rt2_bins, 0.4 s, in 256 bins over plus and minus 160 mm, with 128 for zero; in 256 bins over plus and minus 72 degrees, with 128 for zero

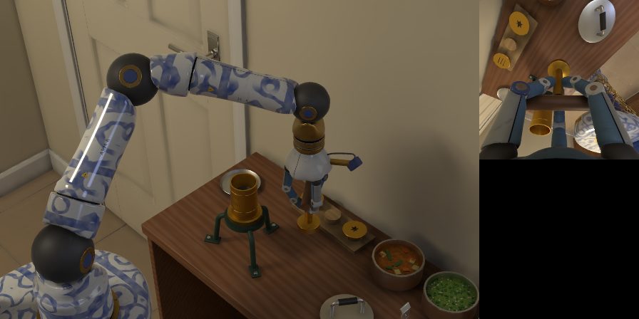R 500 -223 1004, 0 -1 -100, -100 1 0, 10, tips 0 -15 147, 11 6 146, -10 6 147. Base. Camera -466 -923 2117, 57 52 -64, 65 -76 -3

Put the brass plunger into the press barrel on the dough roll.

0 117 166 185 128 128 159 255 128 128 128 128 128 128 128 128 128 128 128 128
